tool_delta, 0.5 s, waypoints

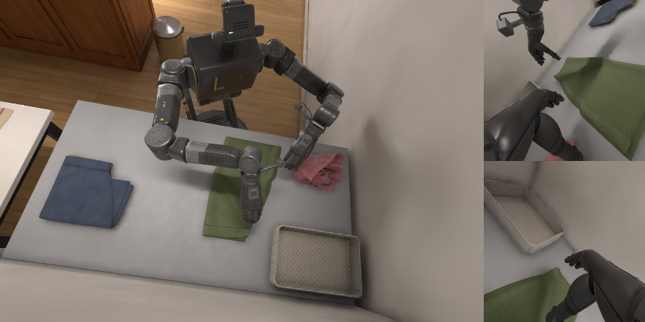R 146 866 174, 0 100 -1, 20 -1 -98, 96, tips 15 -12 123, 21 106 124, 4 106 125, -13 107 121, -28 104 102. L 318 877 391, -1 100 0, 57 0 82, 96, tips 15 12 123, 21 -106 124, 4 -106 125, -13 -107 122, -28 -104 102. Base. Camera 1039, 11 92 37, 99 -12 0

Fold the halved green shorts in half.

R499499500500500500500t500500501i500500500m500500500r500499500l500500500 L501500500t500501500i500500500m500500500r500501500l500500501 B507508469
